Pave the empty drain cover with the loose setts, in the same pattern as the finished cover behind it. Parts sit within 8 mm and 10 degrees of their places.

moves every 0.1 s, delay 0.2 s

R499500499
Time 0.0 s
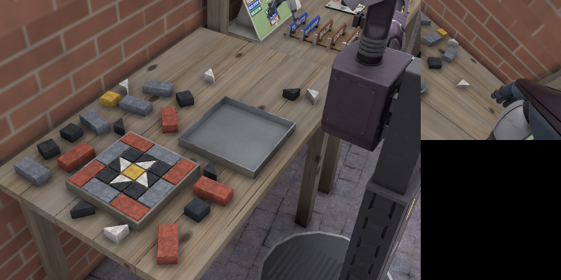C540 R561673606500600500420500560081t513490603i518589604m503590605r489590602l476588586e645635610

hold
Ri501500500r500491501l500498501
Rm501500500r500464495l502480506
Ri502500500m502500500r502447472l505455497
Rr502458456l506449473
Rl503469461
Rr501497483l502491469
Rl500500489
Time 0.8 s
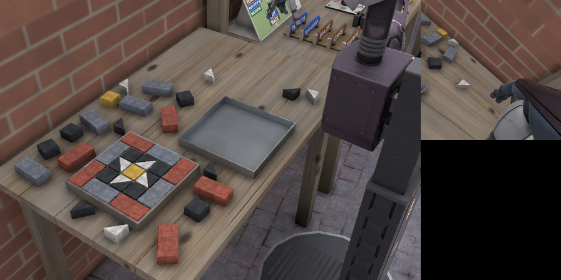C540 R560673606500600500420500560081t513490603i520589604m505590605r491536576l481541582e645635610

Rt500501500i500499500m500499500r500501496l501501496
R496502498500499500500t500512501i500492501m500488500
R491505497500497500500t500509501e492504505
R482510496500494500500t500507501i500493501m500495500r500500499l500500499e485504507
R474515495500492500500i500499500m501500500
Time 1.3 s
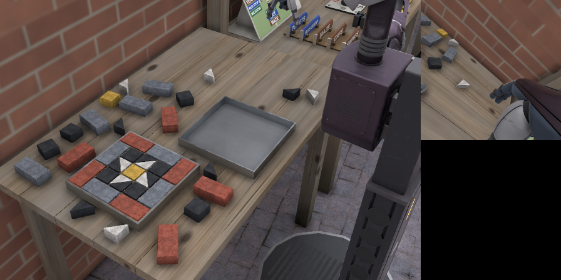C540 R560674606500600500420500560080t513493604i520586605m505586605r492534557l482533551e644635610

R465520493500489500500t500513501i500494501m500495500r500500498l500500499e470500507
R458524491500487500500t500501500i500499500m500499500r500500499e463502509
R453527491500485500500t501516500i500492501m499491500r500500499l500500499
R450529490500484501500t500495499i500500499m500501500r500500501l500500501
R449531489500484501500
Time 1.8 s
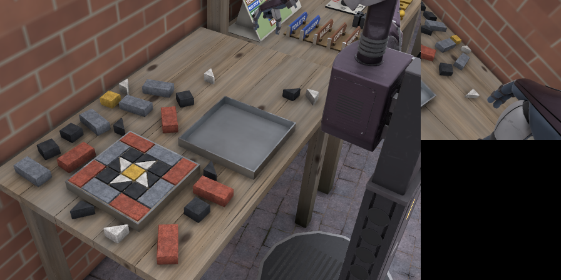C540 R546682603501600500412501547059t513506605i520577606m505577605r492534555l482533550e631635614

R448531489500484501500
R448530490500483501500
R448530490500483501500
R448531490501483501500e451519493
R449531490501484501500e451522490
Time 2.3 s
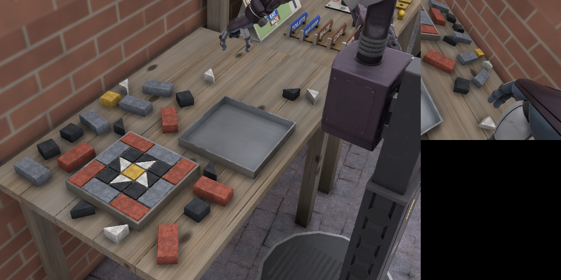C540 R521697599501600499402501521063t513501604i520577605m505578605r492534556l482533550e607639615

R451532490500484501500e453530489
R452534491500484501500e455537487
R455536492500484501500e457541484
R460536492500485501500
R469534493500487501500
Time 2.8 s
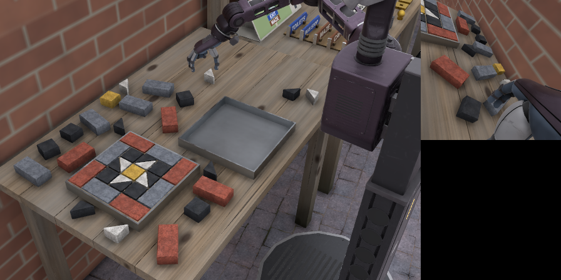C540 R496713595501600500400501492064t513501604i520577605m505578605r492534556l482533550e582652611

R478531495501489501500
R487525497501492501500
R493519498500494501500
R498511499
R500504499
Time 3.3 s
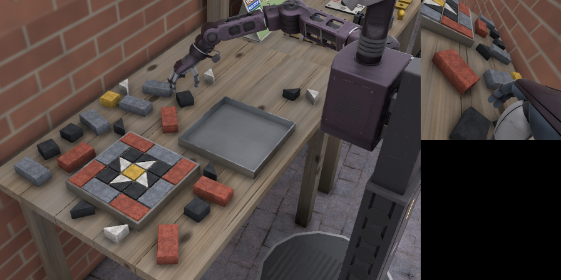C540 R481729593501600500404500471064t513501604i520577605m505578605r492534556l482533550e568671603

R500500499
hold
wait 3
R500498498
hold
hold
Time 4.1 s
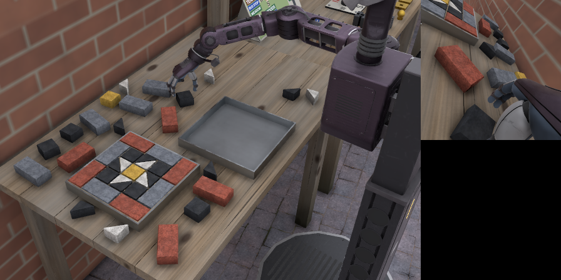C540 R480733593500600499405500468064t513501604i520577605m505578605r492534556l482533550e567674602

hold
R502509499501499500500t500506500i500494500m500495500
R503518500
R503520501i500494500m500495500
R501514500t500505500i500494500m500495500
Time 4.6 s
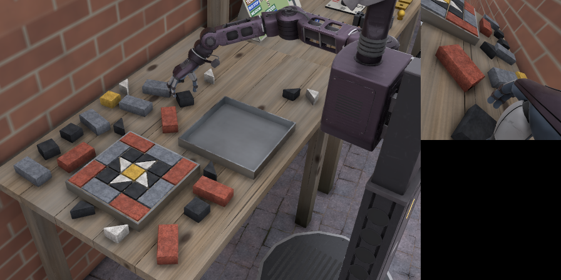C540 R481735593500600500405500467058t513504604i520574605m505575605r492534556l482533550e567675602

R500507499t500505500i500495500m500495500
Rt500505500i500500501m500495500
Rt500499500i500501500m500495500
Rt500504500i500497500m500498500l500500499
Rt501510499i500494499m500496499r500500498l500500498
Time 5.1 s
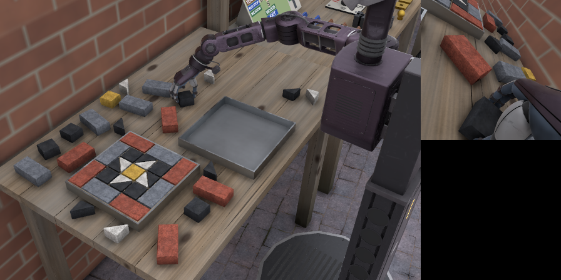C540 R481740593500600500405500467048t513509604i520570606m505569606r492534556l482533550e567679601

Rt501517498i499492499m500494498
Rr500500497l501500498
Rt501517498i499492499m500492498l501500498
Rr500500498
Rr500500498l500500498
hold
R500496499r500500498l500500498
R500490499
R500479499r500500498l500501498e501485503
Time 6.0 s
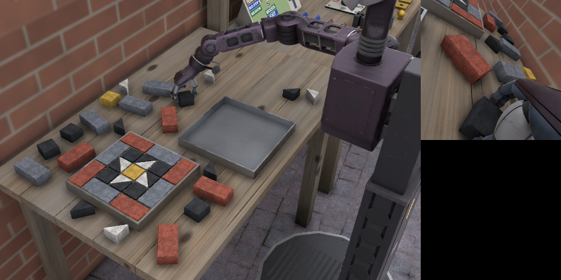C540 R481740593500600500405500467045t513510604i520568605m506568605r492534551l482533546e567679601

R500469498e503479504
R508465493500498500500e507475509
R521469484500493500500t500516498r500501499l500501499
R535477475500489500500
R544488469500487500500
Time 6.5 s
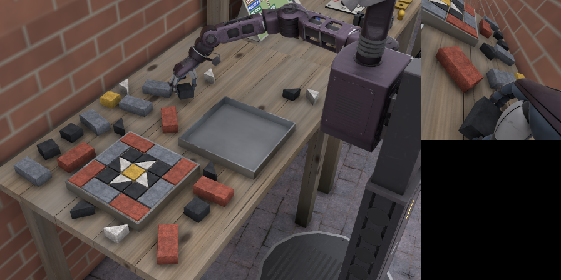C540 R482730592500600500406500467045t513510604i520568605m506568605r492534549l482534544e568672603

R548495465500486500500e529487519
R550498464500485500500t501516498r499501499e525488515
R550499463500485499500e524491513
R550499463499485499500e522493511
R550500463499485499500e518493508
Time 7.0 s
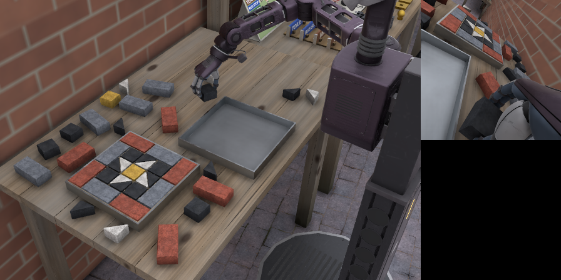C540 R502724578499600501415500447045t512510604i520568605m506568605r492535548l482535543e582663613

R551500463500485499500
R549500464500486500500
R546501466500486499500
R540502470500488499500e506498502
R533503475500490499500e503499501
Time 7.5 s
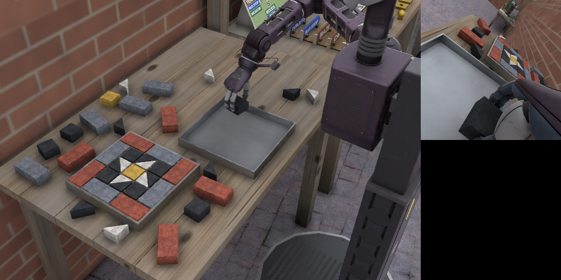C540 R527724560499600501431500428045t512510604i520568605m506568605r491535547l482535543e591659617

R524505481499492500500e501502500
R516507488499494500500
R509507493
hold
hold
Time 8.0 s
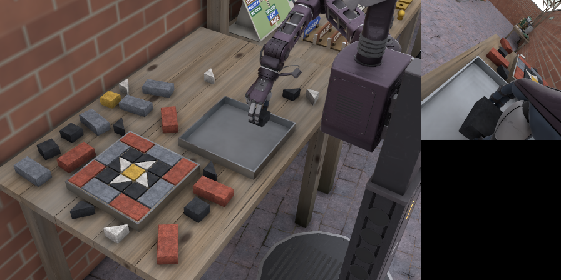C540 R541726549499600500443500418045t512510604i520568605m506568605r491535547l482535543e593660617

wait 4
R500500499
Rt502516498m499492499r500501499
hold
hold
R500505499
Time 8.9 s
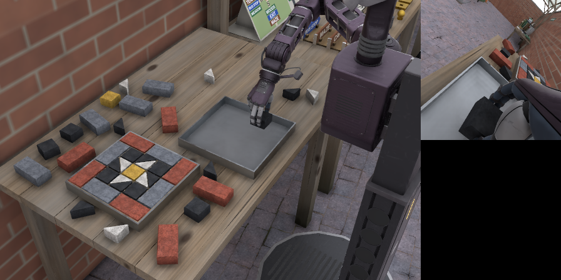C540 R542727548500600500444500417045t512510604i520568605m505568605r491535547l482535543e593661617

R501511499501500499500
R501515499
R500516499
R500517499
R500516499
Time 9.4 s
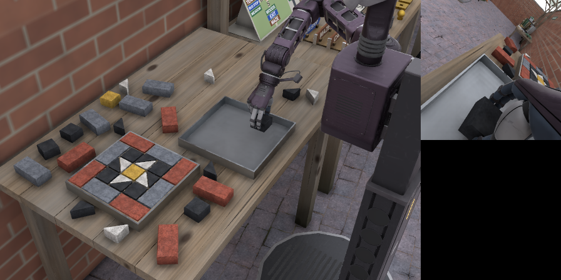C540 R543731549501600501444501417045t513510604i519568605m505568605r491536547l482535543e592663617

R500513499
R500509499
hold
hold
Rt500517498i500492500
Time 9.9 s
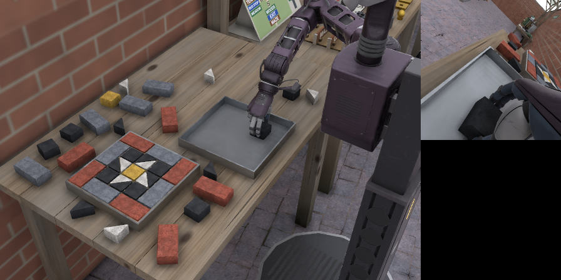C540 R542738549501600500444501417045t513510604i519568605m505568605r491536547l482535543e591669617

R500500499
hold
Rt500508499i500496499m500496499
Rt501500500i500500499m500499500
R500499499t501498500i500503500m500502500
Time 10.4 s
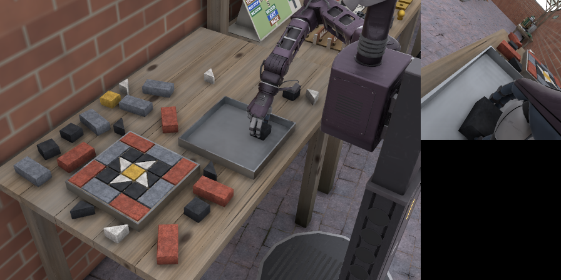C540 R542739549501600500444501417045t513510605i520568606m505568605r491536547l482535543e591669617

Rt500496500i500505500m500504500
R500495499t500495500i500506500m500506500r500500501l500500501
R500489499t500497500i500503500r500498505l500500503
R499481500500501500500r500499504l500499503
R497474504500503500500r500498504l501498505
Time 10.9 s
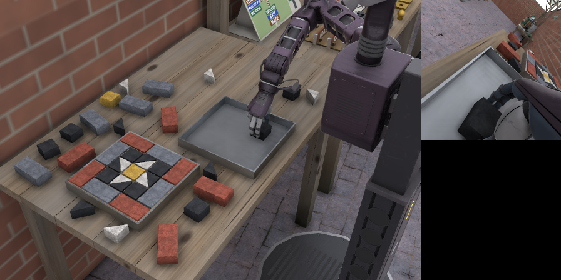C540 R542737549501600501444501417056t513505605i520574605m505573605r491536547l481535543e591668617

R491473515500506500500r500499504l501498503e512477503
R484479530500510500500r500500504l501499502
R477488542500513500500r500500502l500500501
R474495548500514500500r500500501l500500502
R472498552500514500500r500500501
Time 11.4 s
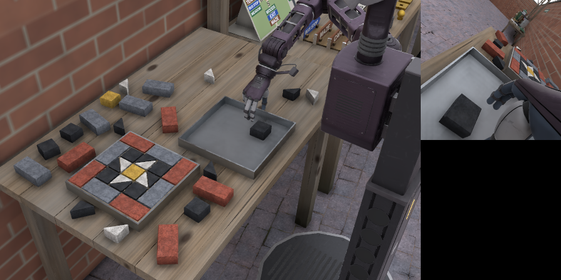C540 R538727557501600500436501424057t513504605i520574605m505575605r491534554l482533549e596660618

R472499552500514500500
R471499552501515500500e503503501
R471500552501515500500e499503500
R471500552501515501500e495504499
R472500551501515501500
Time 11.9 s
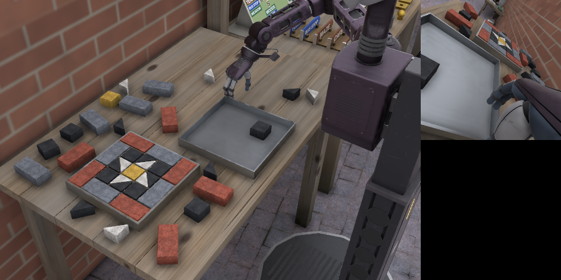C540 R525726584501600500419501442057t513504605i520574605m505575605r491534555l482533550e601662620

R472500552501515500500
R472500551501515500500
R473501549501514500500
R474502546501513501500
R478507540501512501500e478511492
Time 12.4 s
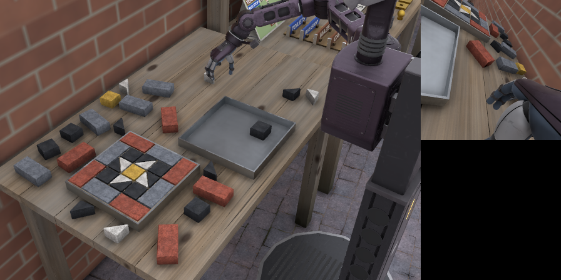C540 R511726610501600499407501464057t513504605i520574605m505575605r491534556l482533550e597666619

R483512531501510500500e480510491
R488514520501508500500
R493514510501506500500
R497510503
hold
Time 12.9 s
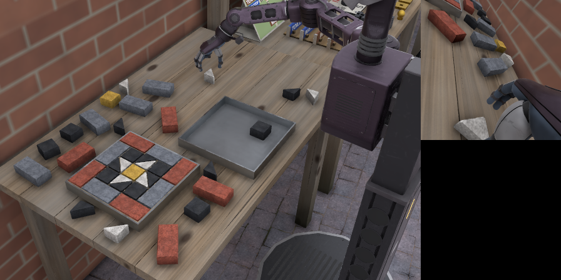C540 R502731627501600499402501481057t513504605i520574605m505575605r491534556l482533550e587671616

R500501499
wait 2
R500499498
hold
R500498498
R500498498
hold
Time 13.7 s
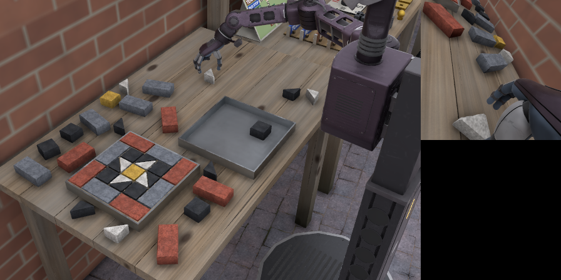C540 R502733628501600500402501483057t513504605i520574605m505575605r491534556l482533550e586673615

hold
R500500499t500505500i500495500m500495500
R500502499
R500503498t499505500i500495500m500495500
R501503498t499504500i500495500m500495500
R501507499t500504500i500495500m500495500
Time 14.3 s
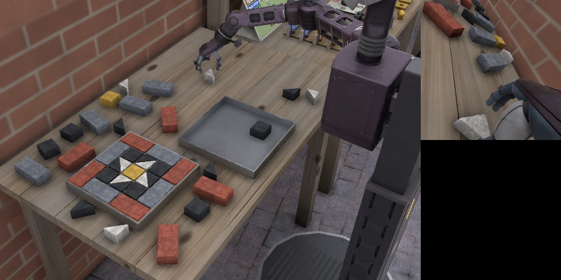C540 R502733628501600500401501483049t513508605i520570605m505570605r491534556l482533550e586673615

R500513499t500504500i500495500m501495500
R499515499500500501500t500504500i500495500m501495500
R500512499t500504500i500495500m500495500
R501507499t500504500i500495500m500495500
Rt500504500i500495500m500494500
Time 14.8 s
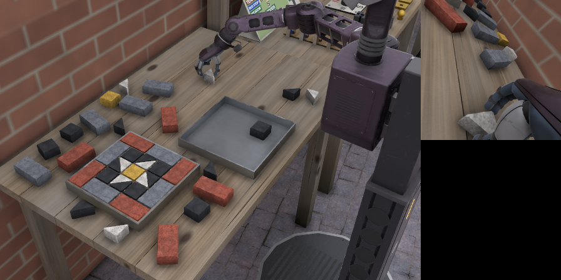C540 R502739628500600500402500483036t513514605i520562605m506563605r491534556l482533550e585676614

Rt500505500i500495500m500494500
Rt500505500i500495500m500494500
Rt500501500i500499500m500499500
Rt500506498i499498499m500497498r500500499l500500499
Rt501512497i499496498m500495497r500500498l500500498
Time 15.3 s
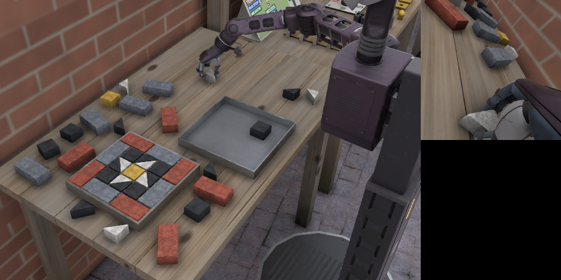C540 R502740628500600500401500483026t513517605i520556606m505556606r491534556l482533550e585678614

Rt501515496i499494498m500493497r500500497l501500498
Rt501514497l501500498
Ri499494499r500500498l501500498
Rr500500498
R500495499r500500498l500500498
R500489499
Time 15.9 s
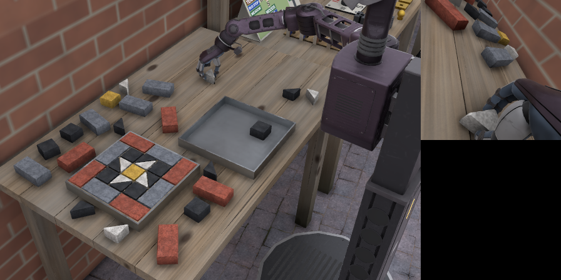C540 R502740628500600500402500483024t513519604i520556605m506556605r492534552l482533547e585678614

R500480499r500500498l500500498
R500471499
R503466491r500501498l500501498
R507468477
R513477463e517468507
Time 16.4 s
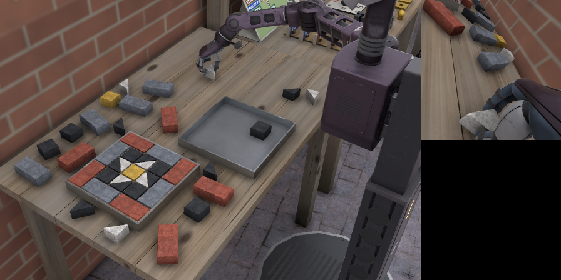C540 R502733628500600500401500483024t513519604i520556605m506556605r492533550l482533545e586674615

R516487452
R519495446r500501499l500501499
R519498443
R519499443
R519499442
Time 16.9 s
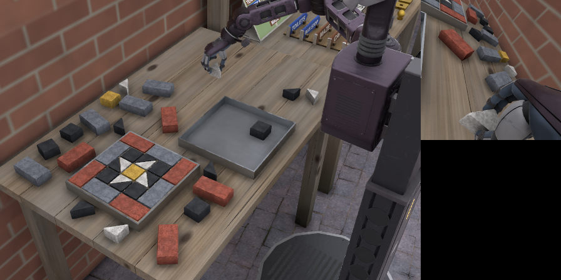C540 R507724610500600501401500483024t513519604i520556605m506556605r492535548l482534543e594660618

R519499443
R519500444
R518499444
R518500444499499500500
R518500444e481503492
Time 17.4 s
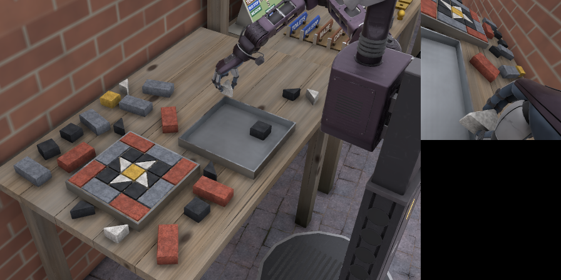C540 R516724582500600500402500483024t513519604i520556605m506556605r492535547l482535543e593653616

R519499445e477504490
R518499446500500499500e471506485
R517501449e470508485
R515503455e470508482
R513504462e473508483
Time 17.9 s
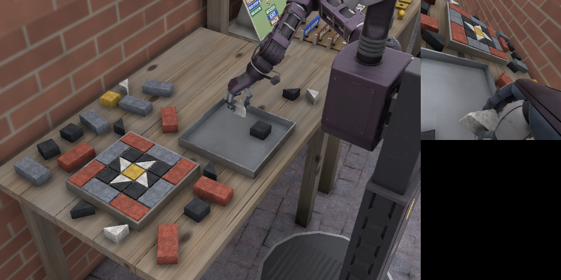C540 R525723555500600500402500482024t513519604i520556605m506556605r492535547l482535543e583655612

R509506472
R506507482500499500500
R503506490
hold
hold
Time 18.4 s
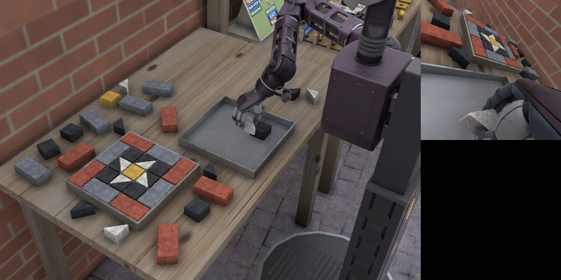C540 R530726538500600500402500481024t513519604i520556605m506556605r492535547l482535543e571660605

R500500499
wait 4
R500500500
hold
hold
R500500499
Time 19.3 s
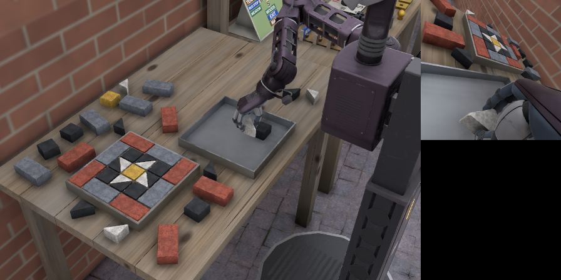C540 R531727537500600500402500481024t513519604i520556605m506556605r492535547l482535543e570661604

hold
R500501499500501500500
R501506499499502500500
R501512499497502501500
R500516499
R500517499499501500500
R500518499
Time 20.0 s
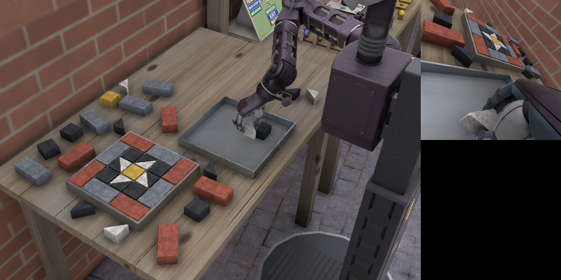C540 R531730537500600498401499483024t513519604i520556605m506556605r492535547l482535543e570664605

R500517499
R500513499e497509500
R500509499e498504498
R500505499
hold
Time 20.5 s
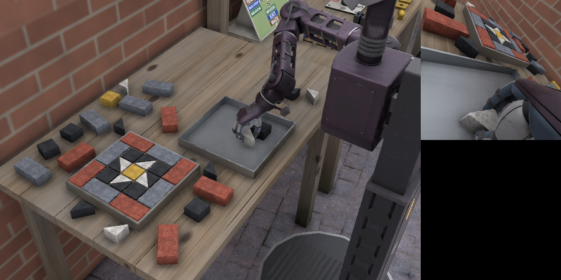C540 R531738538500600497401499484024t513519604i520556605m506556605r492535547l482535543e570672605

hold
R500500499t500507499i500496499m500497499
Rt500499500i500499500m500499500
R500499499t500498500i500502500m500502500
R500498499t500496500i500505500m500504500
R501493499t500490500i500513500m500512500r500500501l500500501
R500486499t500483500i499521500m500521500r500500503l501498502
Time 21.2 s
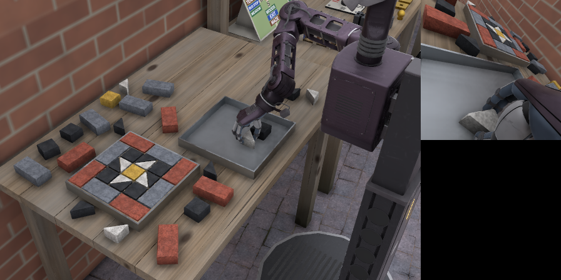C540 R531739538500600497401499484028t513517604i520557605m506558605r492535547l482535543e570672605

R500476499t500487500i499516500m500516500r500499503l500498504
R500469499t500493500r500499506l500499503
R500465499r500499504
R500467499r500500504l500501503e504469498
R500479498
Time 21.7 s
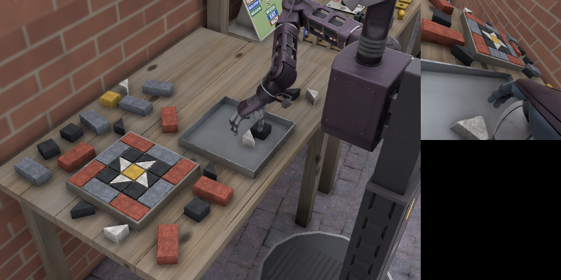C540 R531727538500600497401499484064t512501604i519577606m506577605r492534553l482533547e571662605

Rr500500501l500500501
R500499499l501499502
hold
Rl500500501
B502500504
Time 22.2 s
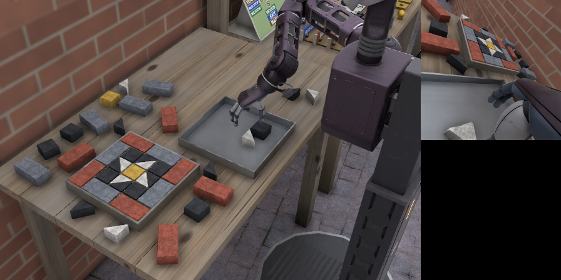C540 R531721537500600497401499484064t512501605i519578606m506578605r492534555l482533550e572657605

B509501514
B518503529
B527504544
B534506557
B541507567
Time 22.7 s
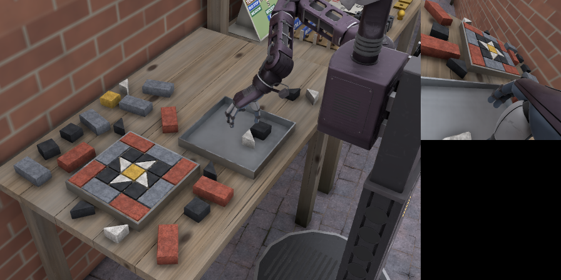C540 R526721535499600497402499478064t512501605i519578606m506578605r492534555l482533550e565657605

B545508573
B545508574
B544509574
B541508569
B536507560
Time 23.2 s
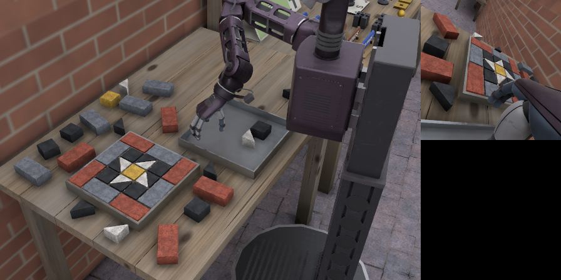C540 R499722523501600497411499455064t512501605i519578606m506578605r492534555l482533550e523657600

B529505548
B520503533
B511501518
hold
hold
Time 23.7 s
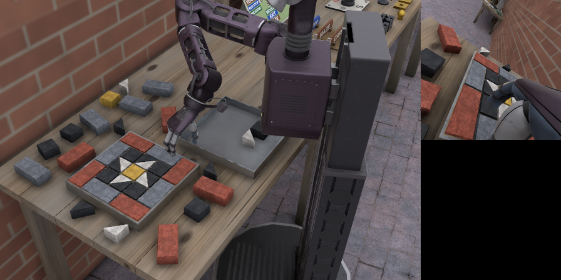C540 R483722509501600497420500440064t512501605i519578606m506578605r492534555l482533550e489657588

hold
hold
R499500500
R496500504500499500500
R492500510501498501500
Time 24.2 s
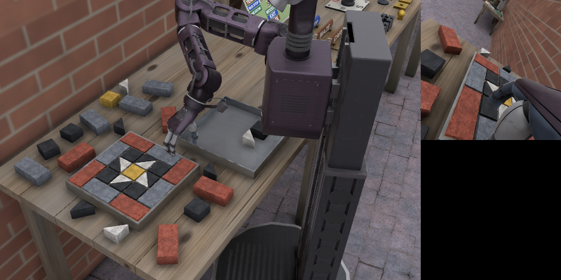C540 R483721509501600497420499439064t512501605i519578606m506578605r492534555l482533550e488657588

R486500518502498501500
R481500525502497502500
R474500532502496502500
R469499537503495503500
R466499541503494503500e524487529
